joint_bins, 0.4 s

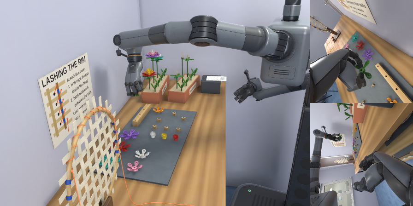R joints -43 15 -10 111 -75 83 -160, 218 -56 941, -34 83 44, 64 55 -53, 50, tips 17 13 124, 27 79 125, 6 80 125, -16 80 121. L joints 96 70 -107 63 -79 92 -77, 597 375 1035, -10 -35 -93, 17 -93 33, 5, tips 17 -30 107, 25 -59 109, 6 -44 67, -13 -42 60. Torso joints 682. Base. Camera -25 1328 1491, 45 -79 -41, -88 -47 -5

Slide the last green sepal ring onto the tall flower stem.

128 128 128 128 128 128 128 134 128 128 128 128 128 128 128 128 128 128 128 128 138 91 142 118 133 141 147 4 128 128 128 128 128 128 128 128 128 128 128 128 128 128 128 128
